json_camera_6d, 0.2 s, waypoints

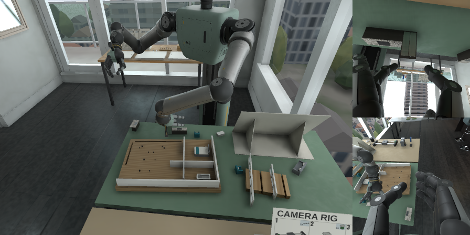R -331 -242 1104, 5 93 -37, -100 5 -2, 19, tips 0 -19 145, 23 18 147, 0 18 147, -23 17 147. L -56 27 1263, 4 13 99, -100 2 4, 58, tips 0 39 145, 23 -98 134, 0 -37 147, -23 -102 130. Base. Camera 868, -3 -81 -59
{"right": {"position": [-0.331, -0.242, 1.104], "rotation": [-0.002, -0.375, -0.927, -0.999, 0.049, -0.017], "gripper": 0.019, "thumb": [0.000, -0.019, 0.145], "index": [0.023, 0.018, 0.147], "middle": [0.000, 0.018, 0.147], "ring": [-0.023, 0.017, 0.147]}, "left": {"position": [-0.056, 0.027, 1.263], "rotation": [0.015, 0.991, -0.134, -0.999, 0.021, 0.040], "gripper": 0.058, "thumb": [0.000, 0.039, 0.145], "index": [0.023, -0.098, 0.134], "middle": [0.000, -0.037, 0.147], "ring": [-0.023, -0.102, 0.130]}, "base": [0.000, 0.000, 0.000]}

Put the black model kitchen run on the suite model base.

{"right": {"position": [-0.331, -0.242, 1.104], "rotation": [-0.001, -0.374, -0.927, -0.999, 0.048, -0.018], "gripper": 0.019, "thumb": [0.000, -0.019, 0.145], "index": [0.023, 0.018, 0.147], "middle": [0.000, 0.018, 0.147], "ring": [-0.023, 0.017, 0.146]}, "left": {"position": [-0.056, 0.030, 1.265], "rotation": [0.016, 0.991, -0.136, -0.999, 0.021, 0.040], "gripper": 0.058, "thumb": [0.000, 0.039, 0.145], "index": [0.023, -0.102, 0.129], "middle": [0.000, -0.037, 0.147], "ring": [-0.023, -0.103, 0.129]}, "base": [0.000, 0.000, 0.000]}
